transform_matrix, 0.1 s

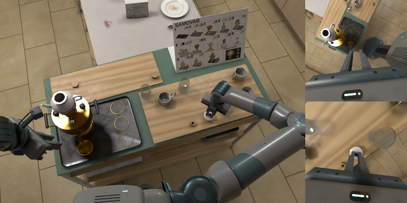R 435 -520 55, 0 0 -100, -76 -66 0, 14. L 355 147 497, 14 -20 -97, -82 -58 0, 26. Base. Camera 52 -95 1294, 40 -12 -91, -29 -96 0
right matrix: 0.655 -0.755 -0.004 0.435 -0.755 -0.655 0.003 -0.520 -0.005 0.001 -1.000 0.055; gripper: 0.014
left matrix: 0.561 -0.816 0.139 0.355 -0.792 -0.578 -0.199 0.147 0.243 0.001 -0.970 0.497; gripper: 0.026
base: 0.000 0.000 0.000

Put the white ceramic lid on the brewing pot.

right matrix: 0.655 -0.755 -0.005 0.446 -0.755 -0.655 0.002 -0.470 -0.005 0.003 -1.000 0.098; gripper: 0.000
left matrix: 0.560 -0.816 0.140 0.354 -0.792 -0.578 -0.199 0.147 0.244 0.000 -0.970 0.497
